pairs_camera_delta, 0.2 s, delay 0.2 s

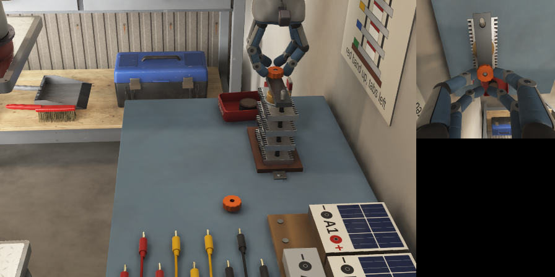R 124 -139 1055, 0 84 54, -100 2 -4, 25, tips 18 -21 146, 18 20 146, -18 9 143, -18 -10 144. Camera 1455, 1 -84 -54

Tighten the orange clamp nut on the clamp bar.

position x=-3 y=+0 z=-1 rotation rx=-0.1 ry=-9.6 rz=-6.1 grip=+2 thumb thumb_x=+0 thumb_y=-2 thumb_z=+0 index index_x=+0 index_y=+1 index_z=+0 middle middle_x=+0 middle_y=+0 middle_z=+0 ring ring_x=+0 ring_y=+0 ring_z=+0
